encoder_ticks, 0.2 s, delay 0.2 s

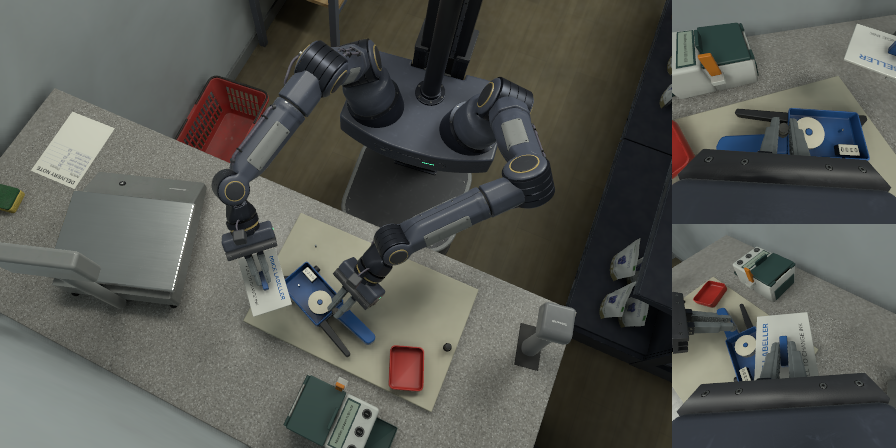R joints -21 45 -49 64 60 57 104, 701 -206 164, 57 44 -69, 61 -79 -1, 11. L joints 3 58 43 72 101 -35 33, 699 -33 89, 64 -36 -68, -49 -87 0, 13. Torso joints 499. Base. Camera 927 88 1306, -33 -15 -93, -34 94 -3
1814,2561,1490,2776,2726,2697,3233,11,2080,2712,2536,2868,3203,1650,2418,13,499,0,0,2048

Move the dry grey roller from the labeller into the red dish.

1814,2561,1490,2776,2726,2697,3233,0,2103,2667,2454,2857,3152,1627,2584,0,499,0,0,2048
